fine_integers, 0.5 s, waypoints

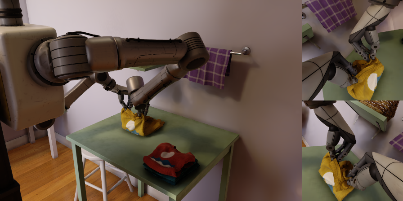R 596 -15 130, 10 9 -99, 91 40 13, 0, tips 17 40 135, 25 54 136, 7 57 135, -11 51 131. L 598 76 130, 9 -9 -99, -89 45 -12, 0, tips 17 -44 135, 27 -55 136, 6 -56 136, -11 -51 131. Base. Camera -284 -814 662, 72 59 -36, 64 -77 0
59623,-1463,12965,16960,25983,2089,0,1679,4029,13487,2502,5431,13575,731,5720,13469,-1109,5124,13114,59752,7633,12957,-16228,26459,-1949,0,1749,-4447,13467,2691,-5479,13556,646,-5638,13577,-1090,-5108,13115,0,0,0

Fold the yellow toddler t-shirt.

60995,-1551,12784,16868,25862,2268,0,2064,7246,11999,2016,3494,12660,632,4919,13076,-1109,5185,13087,61082,7718,12711,-16176,26385,-2065,0,2143,-7520,11975,2084,-3778,12715,576,-4600,13062,-1090,-5082,13103,25,0,0
